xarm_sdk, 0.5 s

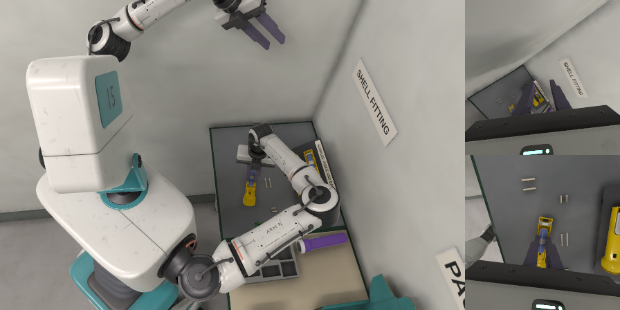R 465 -103 32, -3 -2 -100, 52 -85 0, 17. L 616 -2 491, 51 -49 -71, 20 -73 65, 40. Base. Camera -36 -343 1043, 44 30 -85, 63 -78 5
right.set_servo_cartesian([465.2, -103.4, 31.5, -180.0, 1.9, 31.4])
right.set_gripper_position(112)
left.set_servo_cartesian([616.2, -1.9, 491.5, 137.5, -16.0, 29.6])
left.set_gripper_position(266)
base.move(0.0, 0.0, 0.0)

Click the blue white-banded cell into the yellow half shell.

right.set_servo_cartesian([465.9, -104.1, 31.6, -180.0, 1.8, 31.4])
right.set_gripper_position(212)
left.set_servo_cartesian([616.2, -1.9, 491.4, 137.4, -16.0, 29.6])
base.move(0.1, 0.1, 0.0)
